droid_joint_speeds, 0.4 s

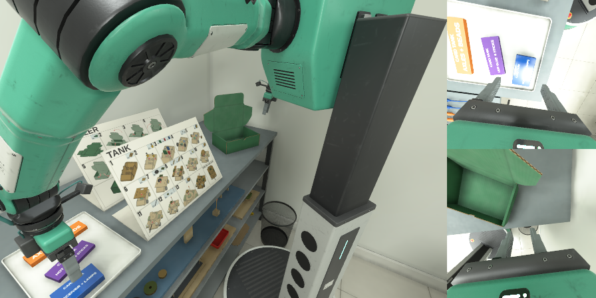R joints 92 41 -124 103 78 -51 29, 569 -214 199, 13 8 -99, 61 -80 1, 37. L joints 94 134 -136 92 84 -46 -96, 4 731 106, 0 1 -100, -84 -54 -1, 88. Torso joints 894. Base. Camera -410 548 547, 80 -40 -45, -43 -90 3

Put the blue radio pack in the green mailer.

[0.00, 0.00, 0.00, 0.00, 0.00, 0.00, 0.00, 0.66, 0.41, -0.05, -0.40, -0.30, -0.12, 0.09, -0.06, 0.27, 0.000, 0.000, 0.000, 0.000]
